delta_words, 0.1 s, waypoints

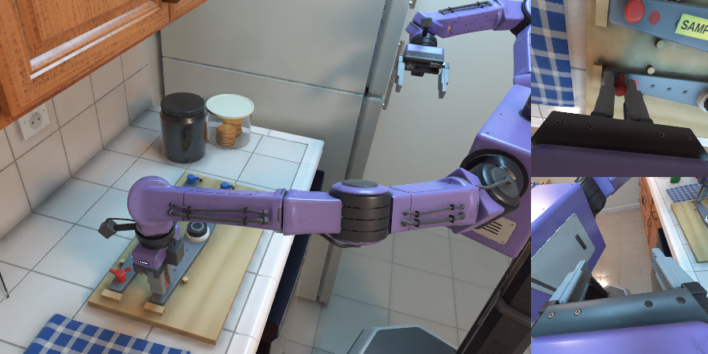R 417 430 976, -17 44 -88, -98 1 19, 94. L -152 681 546, 0 100 0, 28 0 96, 19. Camera 742, 5 60 80, 100 -8 0

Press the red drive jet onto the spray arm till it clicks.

R right 1 L down 9 cw 1 close 19
